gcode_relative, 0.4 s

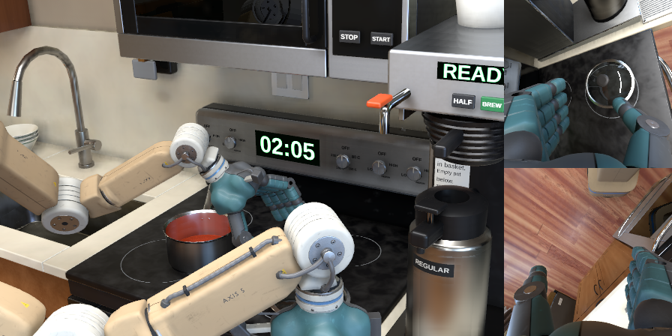R 662 -242 185, 0 0 -100, 0 100 0, 156, tips 0 -96 181, 43 93 184, 14 93 184, -14 93 184, -43 93 184. L 637 366 164, 64 3 -77, -53 -71 -47, 88, tips 0 62 181, 43 -52 184, 14 -52 184, -14 -52 184, -43 -52 184. Camera 582 -993 848, 1 93 -37, 100 -3 -5

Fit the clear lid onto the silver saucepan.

T1 G91 G1 X0.2 Y-0.4 Z-0.2
T2 G91 G1 X47.6 Y-34.4 Z-33.2 A-7.9 B9.7 C6.0 S62.8
T2 M100 (thumb) 0.0 -11.2 0.0
T2 M100 (index) 0.0 7.1 0.1
T2 M100 (middle) 0.0 7.1 0.1
T2 M100 (ring) 0.0 7.1 0.1
T2 M100 (little) 0.0 7.1 0.1
